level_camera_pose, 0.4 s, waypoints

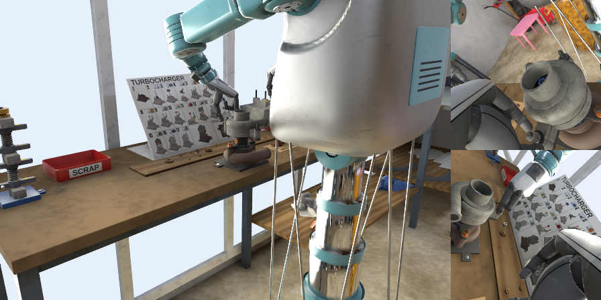R 190 204 1322, 0 100 0, -100 0 2, 17, tips 15 25 124, 16 69 126, 6 44 74. L 4 264 1215, 0 100 0, -99 0 -11, 10, tips 16 -30 124, 15 -65 125, 7 -44 67. Base. Camera 406, 0 30 95, 100 0 0
R548551581500600500400500502017t500500500i500500500m500500500 L501566554500600500401500489010t500500500i500500500m500500500 B500500500

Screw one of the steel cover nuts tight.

L501566554500600500406500467010t500501500m499500506
